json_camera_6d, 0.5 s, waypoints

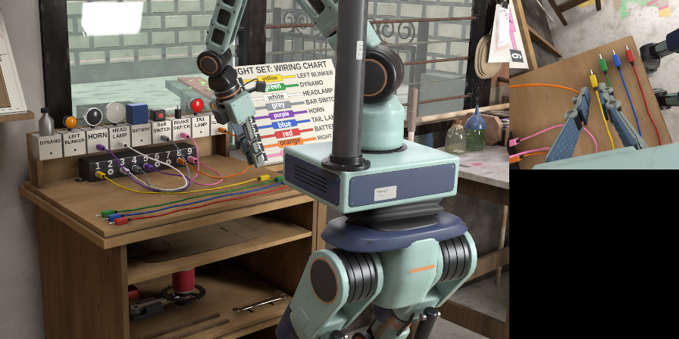R -2 -31 1839, 33 82 47, 55 23 -80, 19. Camera 530, 1 -97 -26
{"arm": {"position": [-0.002, -0.031, 1.839], "rotation": [0.763, -0.524, 0.377, 0.555, 0.233, -0.799], "gripper": 0.019}}

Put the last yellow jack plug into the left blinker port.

{"arm": {"position": [0.012, -0.001, 1.858], "rotation": [0.757, -0.526, 0.388, 0.563, 0.223, -0.796], "gripper": 0.019}}
